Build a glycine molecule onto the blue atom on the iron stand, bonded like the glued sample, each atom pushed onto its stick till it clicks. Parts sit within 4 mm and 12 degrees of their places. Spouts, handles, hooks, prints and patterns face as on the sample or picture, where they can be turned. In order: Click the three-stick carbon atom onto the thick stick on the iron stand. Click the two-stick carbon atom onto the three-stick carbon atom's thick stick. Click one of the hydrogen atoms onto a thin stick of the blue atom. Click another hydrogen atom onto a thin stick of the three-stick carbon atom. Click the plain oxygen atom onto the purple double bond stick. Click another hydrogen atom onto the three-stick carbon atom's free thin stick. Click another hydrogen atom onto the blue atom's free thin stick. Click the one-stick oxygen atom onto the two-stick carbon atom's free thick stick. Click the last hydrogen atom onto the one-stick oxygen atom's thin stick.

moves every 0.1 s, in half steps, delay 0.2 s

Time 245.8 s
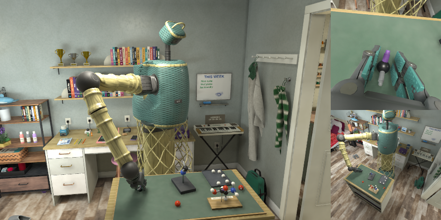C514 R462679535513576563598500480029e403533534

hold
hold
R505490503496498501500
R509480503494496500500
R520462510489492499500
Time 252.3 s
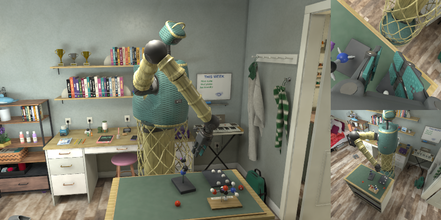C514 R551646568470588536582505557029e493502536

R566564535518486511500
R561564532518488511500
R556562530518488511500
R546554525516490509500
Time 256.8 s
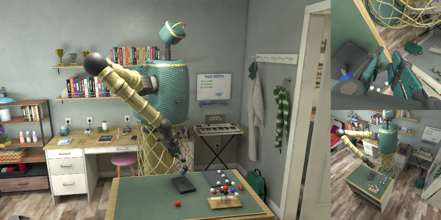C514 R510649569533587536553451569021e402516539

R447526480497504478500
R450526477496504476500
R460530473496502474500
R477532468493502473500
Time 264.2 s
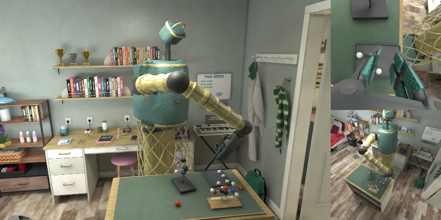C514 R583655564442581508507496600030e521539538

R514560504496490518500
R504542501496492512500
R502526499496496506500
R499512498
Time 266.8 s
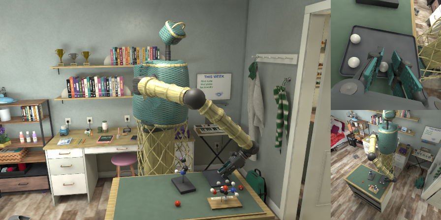C514 R586677564429570499498499600020e538559548

R494478487523480505500
R491476484527476506500
R489474480527474506500
R487476479528474508500
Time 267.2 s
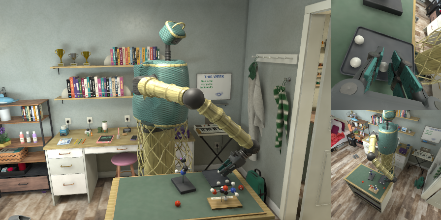C514 R585673562427568500485483597020e535558546

R484478478528476508500
R482480477528476508500
R481482475527474506500
R479482475527474506500e494482494
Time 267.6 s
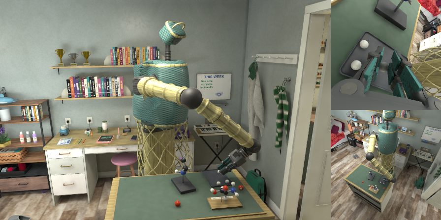C514 R582668557424565500468462587020e532557544

R478482473528476508500e502468499
R478484473528476508500
R478484473527474506500e494482496
R475488475527474506500e503468503
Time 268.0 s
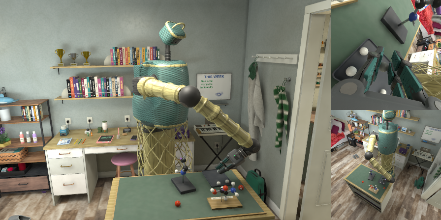C514 R577664552421561499455444569020e531553542

R475486475527476506500e503474501
R477486476525476506500
R477488474527474506500
R475490475528474508500e492486496
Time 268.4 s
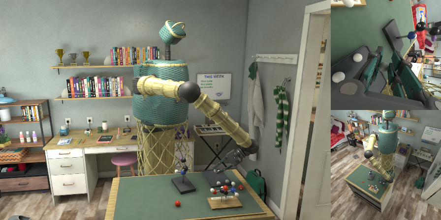C514 R572661546419558496447429547020e529548542

R473490475528476508500e504470505
R475490477527476506500
R476490479527476506500
R472492478527474506500
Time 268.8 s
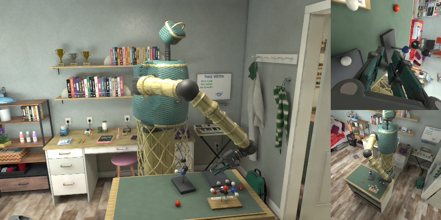C514 R567659540417555492444419520020e528544541

R472492478527474506500
R473492482528476508500
R473492484526476508500
R473494484527474506500e493478498
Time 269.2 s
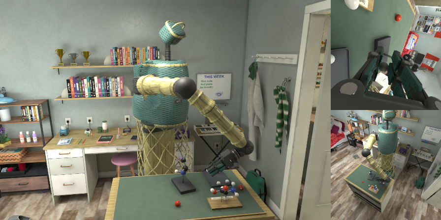C514 R561658536417554488446416492020e523542538

R472494484527474506500e502464506
R473494488527476506500e496474501
R473496490527476506500e483484493
R472496491528476508500
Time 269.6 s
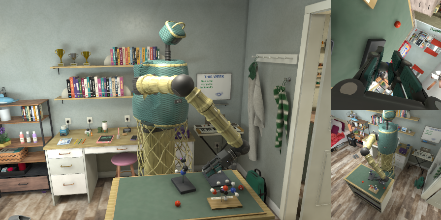C514 R554656532417553483455418465020e521537538

R470498493528476508500
R472500499527474506500
R477498501525476504500
R480498503523482505500
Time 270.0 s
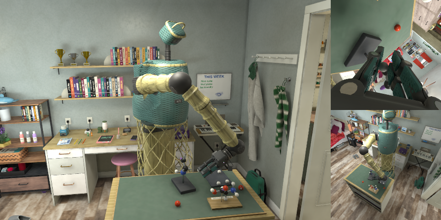C514 R548656530418553479467426441020e516535536

R486500503516488503500
R492500503509492501500
hold
hold
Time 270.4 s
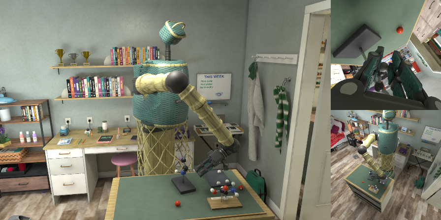C514 R544656531420554476478435427020e513534534

hold
hold
R495500504501502502500
R491500509501502504500
R488500508
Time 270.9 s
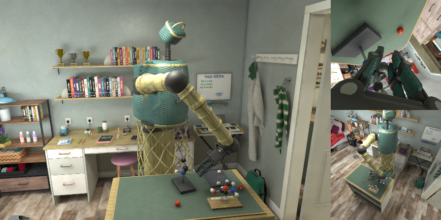C514 R544656531420554476478435427020e513534534

R491498505
R491498503500502500500
R491500503
R489500504
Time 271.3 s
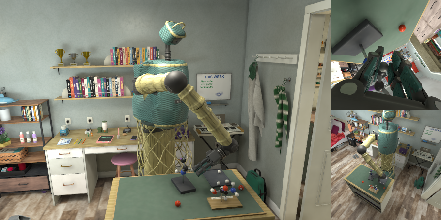C514 R542656532419553477479436427020e512534534

R489500504
hold
hold
R499498503
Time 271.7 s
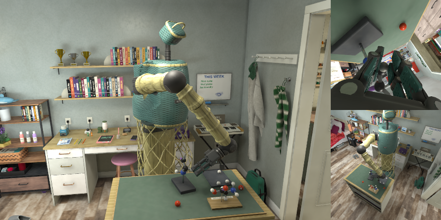C514 R540656533419554477478436427020e511534533

R503498501
hold
hold
R503498501501500502510
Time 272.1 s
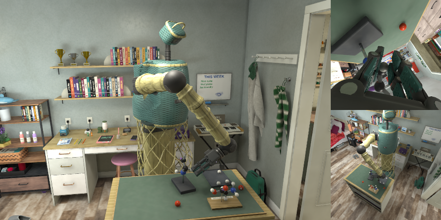C514 R540656533419554477478436427020e511534533

R503498501500500500509
hold
hold
hold
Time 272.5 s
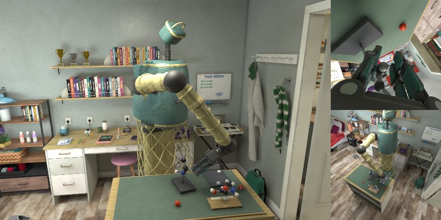C514 R541656533419554477478436427030e511533533

hold
R504498499499500498500
R510494499499498492500
R520490497499496484500
R525488494499494477500
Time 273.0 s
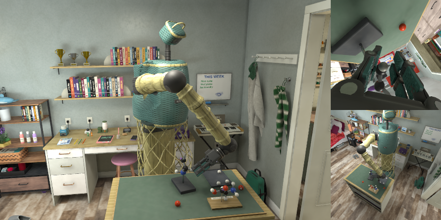C514 R542655532420556476477436427030e511533533

R523486486499494471500
R519486481499492466500
R509490476499492465500
R499492471499492465507
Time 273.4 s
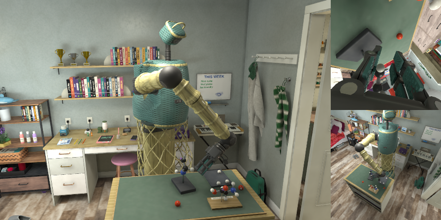C514 R547652530435570472468441426030e503526531

R487496468499492465500
R480498466499492465500
R474502466499492465500
R468504468499492465500
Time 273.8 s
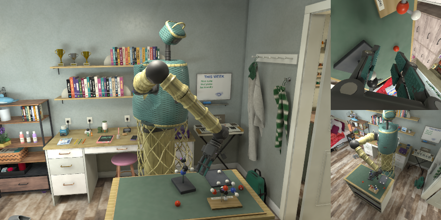C514 R545651523457584468458450424037e484520527

R465506470499492465500
R463510470499492465500
R463512470498492463500
R462512468498492463500
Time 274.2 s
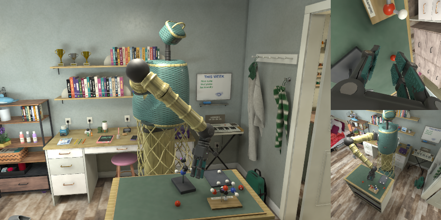C514 R538653516483592465451461422037e460519525

R461514471499492465500e371534505
R461518473497492465500e370544510
R461522473497492465500e370552516
R462524475499492465500
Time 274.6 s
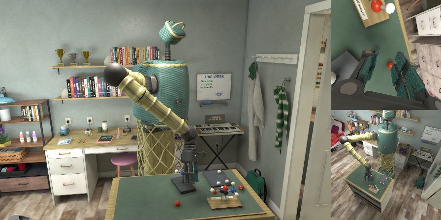C514 R529656509510592463447473420037e433525526

R463526479498492463500
R466528480498492463500
R469532483499490465500
R474536485497492465500
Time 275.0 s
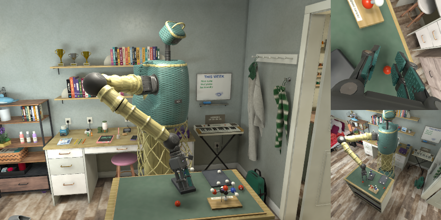C514 R522662504536586463447487417037e407538531

R478536491497494467500
R483530493497494473500
R490520495497494480500
R496514499498496488500
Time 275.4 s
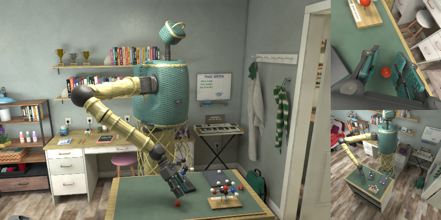C514 R517669501557574465450497414037e390554539

R498508501500500494500
hold
hold
hold
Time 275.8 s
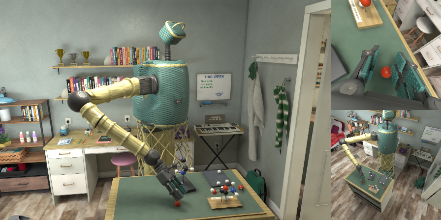C514 R516671501562571465451500413037e386559541

R499504496
R494510494
R491518491
R489522491
R491526492
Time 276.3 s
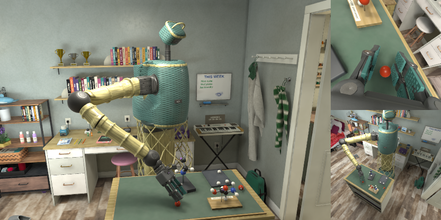C514 R515672500562571465451500413037e386560542

R494526496
R500518500
R501510502
hold
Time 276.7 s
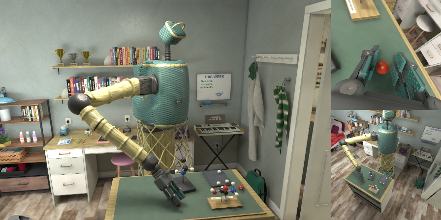C514 R513678499562571465451500413037e386563542

hold
R500500500500500500464
hold
hold
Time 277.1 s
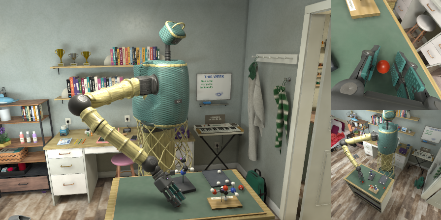C514 R513679499562570465451500413037e386564542

hold
hold
hold
R501494504496498501500
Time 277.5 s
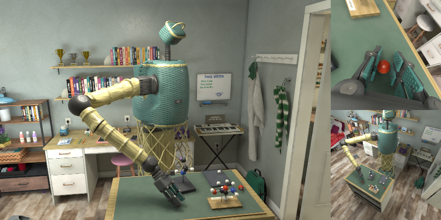C514 R513679498562570465451500413028e386564542

R502486506491496503500
R499472511482492504500e474504517
R496462520476488504500
R493456530472486503500
R492454539468486504500
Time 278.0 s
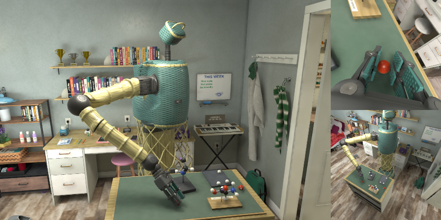C514 R513675500562569461455491411028e382564545

R492454547466486505500
R490458552466484505500
R487462557466484505500
R487464561466484505500
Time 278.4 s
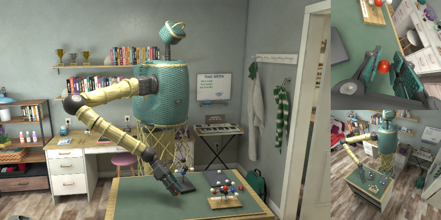C514 R511665509564561452465468412028e373565551

R485468564466484505500
R486472566466484505500e463510535
R487474568466484505500e469512534
R487476568466484505500e474510530
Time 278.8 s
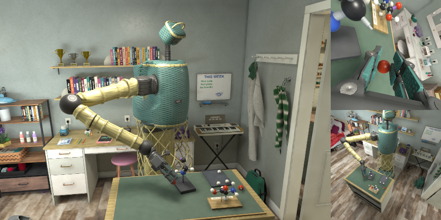C514 R507658522567550446477444420028e366566559

R489478567466484505500
R491480566466484505500
R491482568466484505500
R493484568466484505500
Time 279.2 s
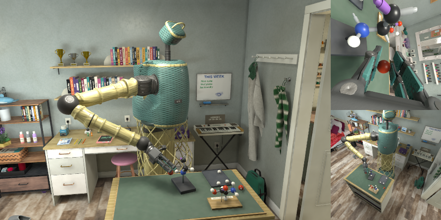C514 R504652537572539442489425435028e360568564

R496484565466484507500
R502486563466484507500
R507488559466484505500
R512490555466484505500
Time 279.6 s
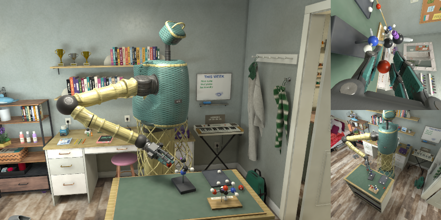C514 R503649551577528442500410456028e359569567

R519494544466484505500e516522486
R528494535466484505500e523528482
R537498523466484505500e534526470
R542502511466484507500
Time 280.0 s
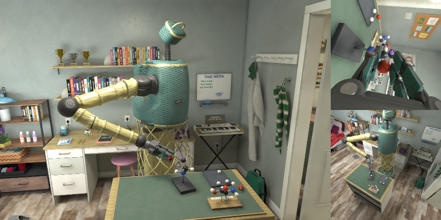C514 R506647562582517446508402481028e362574563

R544504500470486506500
R542504492474488504500
R531502492482492504500
R517502494491494503500
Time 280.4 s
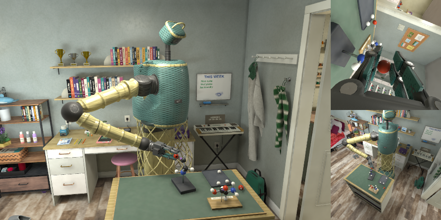C514 R515647564587508452513401506028e371578556

R508502497
R502500499498500501500
hold
hold
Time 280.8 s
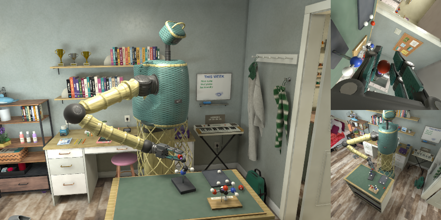C514 R518648563589506455514402513028e373578554

R500500494499500498500
R498500488497502499500
R498500488497502499500
R499498492
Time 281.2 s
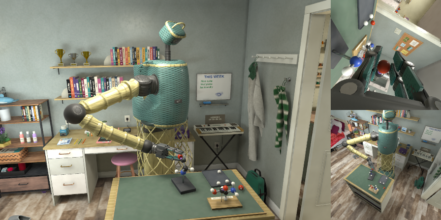C514 R518648562589505454513402514028e373578554

R502498493
R502498493
R503500491
R503500491
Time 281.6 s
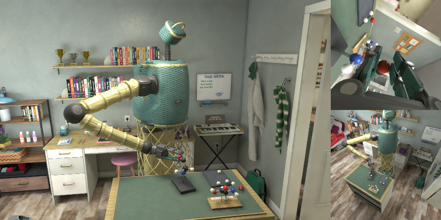C514 R518648560588505454513402515028e373578554

R505498490
R506498492
hold
hold
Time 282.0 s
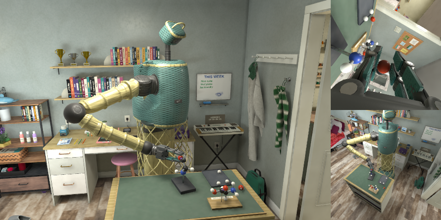C514 R519648558588505454513402515028e373577553

R500498500
R499500503
hold
hold
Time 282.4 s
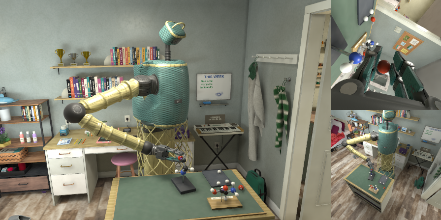C514 R519648558589505454513402514028e373577553

R499498503498500501510
R499500503498500501509
hold
hold
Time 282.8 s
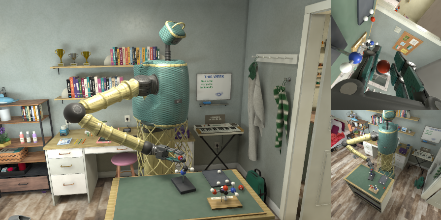C514 R518648558589505454513402515037e373577554

hold
hold
R499498509
R496500518502502499500
R494502527506502498500
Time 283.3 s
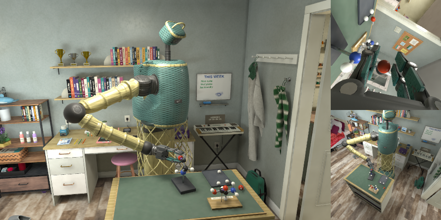C514 R518648558589505454513402515037e373578554

R494502534512502498500e494508506
R499500534520502497500e494510508
R504500530528502495492
R509498520532504494500
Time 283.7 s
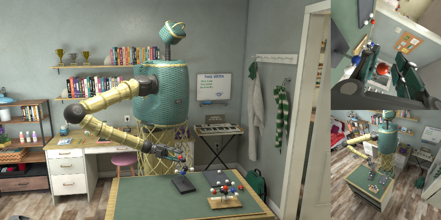C514 R517648564588507453512401508037e372579555

R513496513534504495500
R514496510537504496500
R514496510536504494500
R516496509536504494500
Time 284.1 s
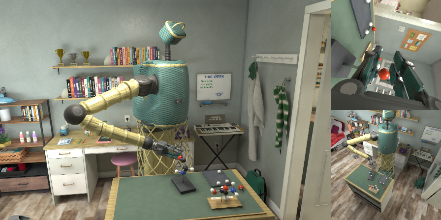C514 R519648568587515453508402483029e373579554

R515498508537502496500
R517498507537502496500
R518496504537504496500e503496497
R518498504537504496500
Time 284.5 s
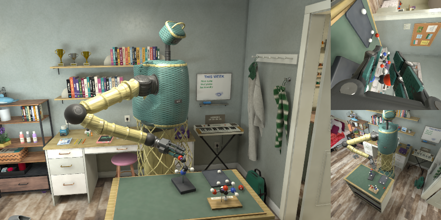C514 R522647570587524456503410457029e375578552

R519500506537502496500
R520500504537502496500
R520500504537502496500
R522500503535502497500
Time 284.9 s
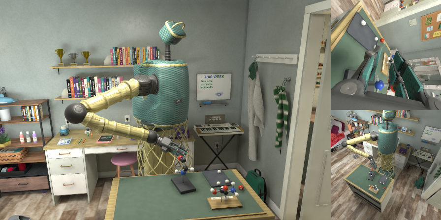C514 R526647571587532462499425434029e376577551

R524502503535502499500
R523502501537502498500e516496491
R525502500537504498500e511496488
R526504502537502498500e517498488
